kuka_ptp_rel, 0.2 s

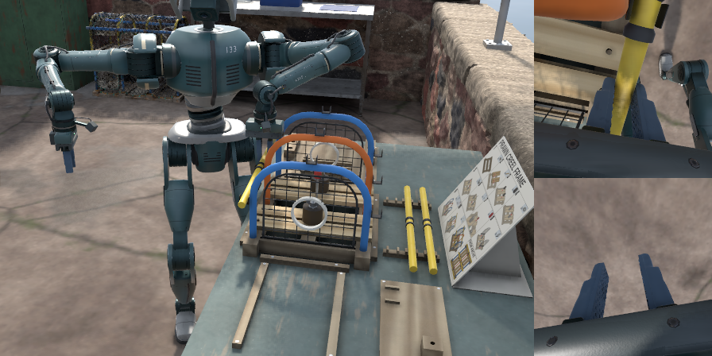R joints 91 108 -103 125 82 -80 -71, 262 -463 121, 2 0 -100, 100 -4 2, 34. L joints 111 36 -119 122 96 -67 58, 362 128 151, 0 0 -100, -38 -93 0, 19. Torso joints 400. Base. Camera 1898 -184 826, -88 19 -43, 20 98 2

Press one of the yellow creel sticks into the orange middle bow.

R: PTP_REL {A1 0.03, A2 -0.20, A3 0.06, A4 -0.08, A5 0.06, A6 -0.13, A7 0.11}
L: PTP_REL {A1 -0.06, A2 -0.49, A3 -1.15, A4 -0.42, A5 -0.35, A6 1.13, A7 -0.11}
L: GRIP(0.0)
